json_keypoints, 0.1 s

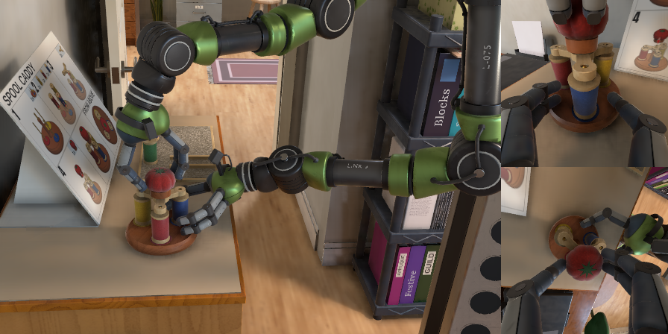R 550 277 1113, -18 -13 -97, -77 -59 22, 50, tips 0 -34 145, 12 33 147, -12 33 147. L 524 254 1019, 71 63 -32, 63 -76 -11, 68, tips 0 43 146, 12 -42 146, -12 -42 147. Base. Camera 266 1151 1629, 12 -87 -47, -99 -16 5
{"right": {"points": [571.6, 293.0, 1230.0, 577.0, 298.1, 1105.2, 522.8, 256.6, 1120.8], "thumb": [0.0, -34.4, 145.5], "index": [11.5, 32.6, 146.9], "middle": [-11.5, 33.0, 146.6]}, "left": {"points": [439.4, 178.3, 1057.1, 552.0, 220.7, 1014.0, 496.3, 287.8, 1023.9], "thumb": [0.0, 42.8, 146.1], "index": [11.5, -41.6, 146.5], "middle": [-11.5, -42.4, 146.8]}, "base": [0.0, 0.0, 0.000]}

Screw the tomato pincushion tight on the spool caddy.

{"right": {"points": [575.5, 292.2, 1229.3, 577.9, 295.7, 1105.0, 526.1, 259.3, 1120.0], "thumb": [0.0, -35.4, 145.5], "index": [11.5, 27.6, 146.9], "middle": [-11.5, 28.0, 146.6]}, "left": {"points": [439.6, 179.9, 1046.7, 552.4, 220.8, 1000.1, 493.1, 291.6, 1011.8], "thumb": [0.0, 49.2, 146.4], "index": [11.5, -41.4, 146.3], "middle": [-11.5, -39.2, 146.6]}}
